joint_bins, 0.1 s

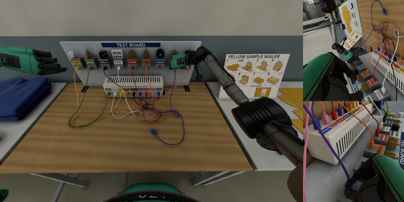R joints 64 19 -35 52 70 -54 -108, 741 -148 209, 79 -4 -61, -5 99 -13, 1, tips 18 36 123, 16 60 125, 6 45 63, -10 43 56, -22 42 51. L joints 42 94 -36 99 151 -58 -144, 487 358 351, 83 -27 -49, 34 94 7, 12, tips 16 -28 124, 15 -65 126, 6 -43 74, -10 -40 66, -21 -39 59. Torso joints 310. Base. Head 0 43. Camera 105 1 567, 69 0 -72, 0 -100 0

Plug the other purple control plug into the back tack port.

127 129 128 132 127 127 130 0 128 128 128 128 128 128 128 128 128 128 128 128 128 128 128 128 129 127 129 130 129 127 31 128 128 128 128 128 128 128 128 128 128 128 128 128 128 128 128 128 128 128 128 128
